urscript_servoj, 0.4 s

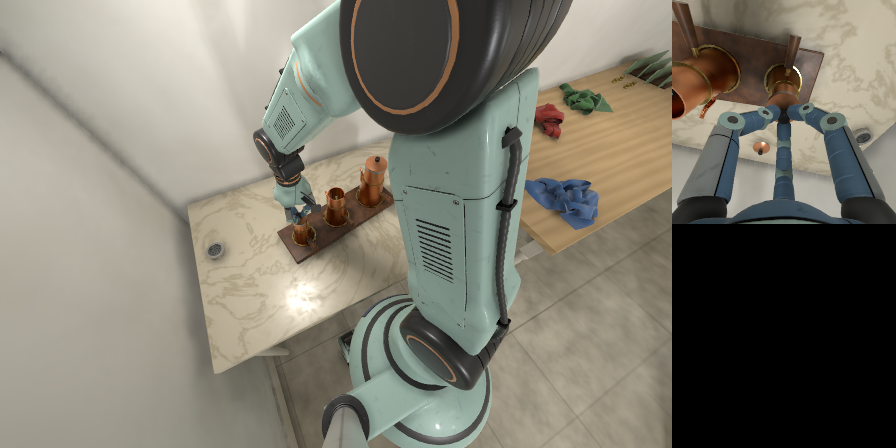R joints -18 18 117 -2 41 -62, 402 130 158, -1 0 -100, 16 99 0, 10, tips 0 -13 146, 11 6 147, -11 6 146. Torso joints 315. Base. Camera 30 181 701, 47 -22 -86, -42 -91 0
servoj([-0.3082, 0.3112, 2.0346, -0.0295, 0.7231, -1.0788])
rq_move(237)
set_thumb([0.000, -0.013, 0.146])
set_index([0.011, 0.006, 0.147])
set_middle([-0.011, 0.006, 0.146])
set_torso([0.315])
set_base([0.000, 0.000, 0.0000])

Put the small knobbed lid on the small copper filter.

rq_move(203)
set_thumb([0.000, -0.025, 0.147])
set_index([0.022, 0.013, 0.147])
set_middle([-0.021, 0.012, 0.147])
